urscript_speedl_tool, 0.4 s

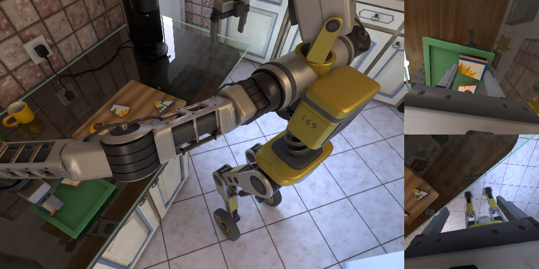R 100 423 727, 0 100 0, 81 0 59, 110. L -393 598 205, 0 100 0, -89 0 45, 59. Base. Camera 1551, 2 82 58, 100 -3 0

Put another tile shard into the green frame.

speedl(in_tool([0.000, 0.000, 0.000, 0.00, 0.00, 0.00]), a=5) # right
rq_move(0) # right
speedl(in_tool([0.001, 0.000, 0.026, -0.01, -0.02, 0.01]), a=5) # left
rq_move(137) # left
set_base([0.000, 0.000, 0.000])
